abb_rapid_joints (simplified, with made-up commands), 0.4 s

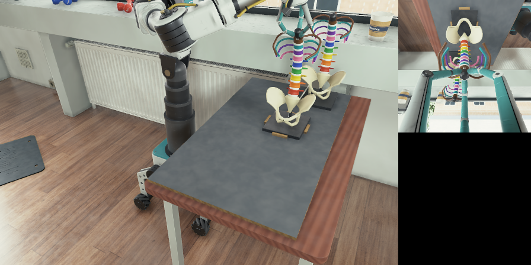R joints 100 45 -71 83 -65 91 74, 571 -86 1133, 0 54 -84, -86 43 27, 18, tips 0 -15 199, 12 7 199, -15 9 199. Torso joints 292. Base. Camera 824 -1169 1451, -43 71 -55, 87 50 -4
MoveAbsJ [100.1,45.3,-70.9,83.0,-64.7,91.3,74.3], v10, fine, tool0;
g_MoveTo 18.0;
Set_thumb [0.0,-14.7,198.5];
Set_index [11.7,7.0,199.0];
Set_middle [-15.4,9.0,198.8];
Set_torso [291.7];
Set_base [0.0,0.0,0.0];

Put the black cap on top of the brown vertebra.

MoveAbsJ [99.4,45.0,-71.1,83.5,-65.1,90.4,74.6], v20, fine, tool0;
g_MoveTo 2.7;
Set_thumb [-1.0,0.2,193.5];
Set_index [-9.2,-4.2,189.9];
Set_middle [6.8,-4.1,188.6];
Set_base [-0.1,0.0,0.0];
